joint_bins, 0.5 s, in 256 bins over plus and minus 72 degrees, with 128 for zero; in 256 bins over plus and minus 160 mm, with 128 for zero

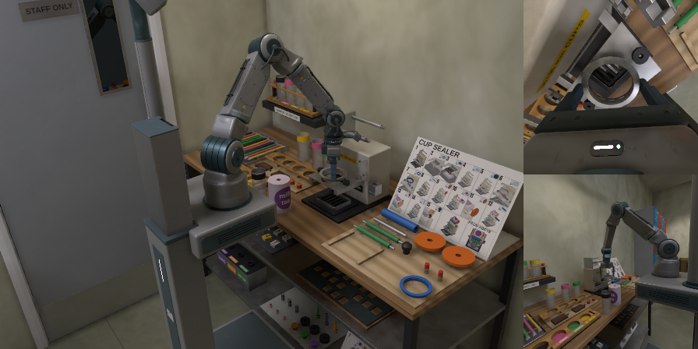R joints -25 41 -31 112 35 37 13, 530 0 916, -1 0 -100, -67 -74 0, 102. Torso joints 589. Base. Camera -618 -1255 1785, 49 75 -46, 82 -57 -7

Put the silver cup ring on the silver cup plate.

129 130 130 128 129 126 127 229 128 128 128 128
